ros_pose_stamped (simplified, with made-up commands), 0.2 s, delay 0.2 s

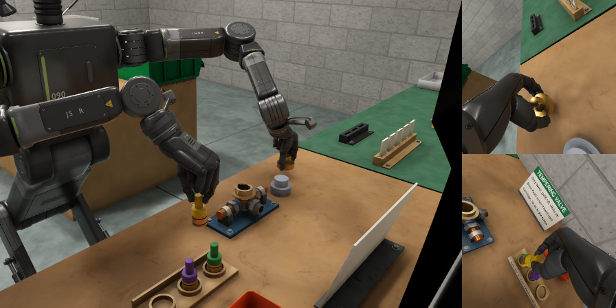R 550 -10 169, 0 0 -100, 86 50 0, 4, tips 15 32 124, 16 57 125, 7 44 64, -10 42 56, -22 41 51. L 439 469 47, 0 0 -100, 24 -97 0, 46, tips 14 -13 124, 24 -74 125, 7 -75 126, -10 -43 56, -22 -42 51. Base. Camera 1042 -486 563, -60 69 -40, 75 66 2
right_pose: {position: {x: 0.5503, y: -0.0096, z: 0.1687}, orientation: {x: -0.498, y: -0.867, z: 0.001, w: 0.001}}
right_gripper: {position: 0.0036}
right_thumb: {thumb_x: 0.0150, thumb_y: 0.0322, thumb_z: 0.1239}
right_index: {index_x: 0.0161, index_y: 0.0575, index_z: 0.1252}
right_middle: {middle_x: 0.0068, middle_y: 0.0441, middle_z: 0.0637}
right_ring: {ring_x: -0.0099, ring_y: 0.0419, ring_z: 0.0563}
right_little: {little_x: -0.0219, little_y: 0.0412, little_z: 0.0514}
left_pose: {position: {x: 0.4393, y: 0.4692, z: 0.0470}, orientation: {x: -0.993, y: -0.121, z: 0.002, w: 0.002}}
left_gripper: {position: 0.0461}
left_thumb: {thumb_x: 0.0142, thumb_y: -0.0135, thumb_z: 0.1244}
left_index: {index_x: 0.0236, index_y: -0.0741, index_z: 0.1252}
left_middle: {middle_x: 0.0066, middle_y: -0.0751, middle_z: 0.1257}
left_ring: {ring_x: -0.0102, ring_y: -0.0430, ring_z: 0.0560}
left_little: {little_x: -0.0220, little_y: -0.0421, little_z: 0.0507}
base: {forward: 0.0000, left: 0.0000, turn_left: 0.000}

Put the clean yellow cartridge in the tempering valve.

right_pose: {position: {x: 0.5228, y: 0.0865, z: 0.1686}, orientation: {x: -0.498, y: -0.867, z: 0.000, w: 0.001}}
right_gripper: {position: 0.0000}
right_thumb: {thumb_x: 0.0167, thumb_y: 0.0460, thumb_z: 0.1199}
right_index: {index_x: 0.0178, index_y: 0.0452, index_z: 0.1207}
right_middle: {middle_x: 0.0068, middle_y: 0.0451, middle_z: 0.0630}
right_ring: {ring_x: -0.0099, ring_y: 0.0428, ring_z: 0.0555}
right_little: {little_x: -0.0215, little_y: 0.0413, little_z: 0.0513}
left_pose: {position: {x: 0.4391, y: 0.4690, z: 0.0478}, orientation: {x: -0.993, y: -0.121, z: 0.002, w: 0.002}}
left_gripper: {position: 0.0311}
left_thumb: {thumb_x: 0.0158, thumb_y: -0.0413, thumb_z: 0.1185}
left_index: {index_x: 0.0220, index_y: -0.0606, index_z: 0.1225}
left_middle: {middle_x: 0.0059, middle_y: -0.0609, middle_z: 0.1207}
left_ring: {ring_x: -0.0103, ring_y: -0.0432, ring_z: 0.0559}
left_little: {little_x: -0.0213, little_y: -0.0413, little_z: 0.0511}
base: {forward: -0.0001, left: 0.0000, turn_left: 0.000}
